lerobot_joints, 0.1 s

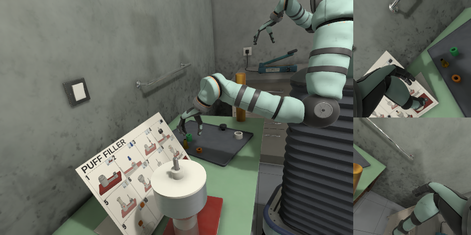R joints 41 63 -20 143 102 -129 112, 377 -223 398, 0 0 -100, 100 0 0, 81, tips 13 -10 103, 18 89 104, 3 90 105. L joints -4 22 22 109 45 -86 32, 378 465 152, 0 0 -100, -93 -36 0, 43, tips 13 -11 104, 18 -67 106, 3 -67 105. Torso joints 317. Base. Camera -60 957 489, 66 -65 -38, -73 -67 -13
{"right_j1.pos": 40.9, "right_j2.pos": 63.4, "right_j3.pos": -20.4, "right_j4.pos": 142.9, "right_j5.pos": 101.9, "right_j6.pos": -129.2, "right_j7.pos": 112.0, "right_grip.pos": 100, "right_thumb_x.pos": 12.6, "right_thumb_y.pos": -10.4, "right_thumb_z.pos": 103.3, "right_index_x.pos": 17.8, "right_index_y.pos": 89.0, "right_index_z.pos": 104.3, "right_middle_x.pos": 3.4, "right_middle_y.pos": 89.6, "right_middle_z.pos": 105.3, "left_j1.pos": -4.5, "left_j2.pos": 22.2, "left_j3.pos": 22.2, "left_j4.pos": 109.4, "left_j5.pos": 45.2, "left_j6.pos": -85.6, "left_j7.pos": 32.4, "left_grip.pos": 53, "left_thumb_x.pos": 13.0, "left_thumb_y.pos": -11.4, "left_thumb_z.pos": 104.3, "left_index_x.pos": 17.9, "left_index_y.pos": -67.2, "left_index_z.pos": 105.6, "left_middle_x.pos": 3.4, "left_middle_y.pos": -66.8, "left_middle_z.pos": 105.1, "t1.pos": 317.5, "forward.pos": 0.0, "left.pos": 0.0, "turn_left.pos": 0.0}

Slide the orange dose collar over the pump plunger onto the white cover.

{"right_j1.pos": 40.9, "right_j2.pos": 63.3, "right_j3.pos": -20.4, "right_j4.pos": 142.8, "right_j5.pos": 101.8, "right_j6.pos": -129.1, "right_j7.pos": 112.0, "right_grip.pos": 100, "right_thumb_x.pos": 12.6, "right_thumb_y.pos": -10.3, "right_thumb_z.pos": 103.3, "right_index_x.pos": 17.8, "right_index_y.pos": 89.0, "right_index_z.pos": 104.3, "right_middle_x.pos": 3.4, "right_middle_y.pos": 89.6, "right_middle_z.pos": 105.3, "left_j1.pos": -3.8, "left_j2.pos": 21.0, "left_j3.pos": 15.7, "left_j4.pos": 105.9, "left_j5.pos": 43.7, "left_j6.pos": -78.7, "left_j7.pos": 25.1, "left_grip.pos": 54, "left_thumb_x.pos": 13.1, "left_thumb_y.pos": -11.2, "left_thumb_z.pos": 104.3, "left_index_x.pos": 17.9, "left_index_y.pos": -67.4, "left_index_z.pos": 105.6, "left_middle_x.pos": 3.4, "left_middle_y.pos": -66.8, "left_middle_z.pos": 105.1, "t1.pos": 317.4, "forward.pos": 0.1, "left.pos": 0.0, "turn_left.pos": 0.0}
